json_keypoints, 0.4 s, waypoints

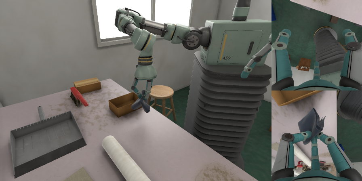R 338 -425 133, 9 4 -100, 1 100 4, 10, tips 0 -24 143, 4 -6 146, -5 -6 146. L 452 -30 301, 0 0 -100, 0 -100 0, 142, tips 0 82 147, 71 -41 147, -71 -41 147. Camera 940 -355 480, -87 -17 -46, -18 98 -2
{"right": {"points": [327.8, -429.3, 252.4, 337.9, -439.7, 132.3, 338.4, -409.8, 133.5], "thumb": [0.0, -24.2, 143.2], "index": [3.7, -5.6, 146.0], "middle": [-5.3, -6.1, 146.2]}, "left": {"points": [452.2, -29.8, 420.9, 452.0, -110.7, 300.8, 451.8, 51.4, 301.0], "thumb": [0.0, 82.0, 146.6], "index": [71.1, -41.0, 146.5], "middle": [-71.1, -41.0, 146.5]}}

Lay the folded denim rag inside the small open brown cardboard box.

{"right": {"points": [252.6, -497.6, 250.0, 281.6, -512.6, 130.7, 251.6, -460.7, 131.9], "thumb": [0.0, -1.4, 131.3], "index": [-35.7, -20.7, 106.2], "middle": [35.3, -20.6, 106.6]}, "left": {"points": [452.2, -29.4, 421.1, 452.2, -110.4, 301.0, 452.0, 51.7, 301.1]}}
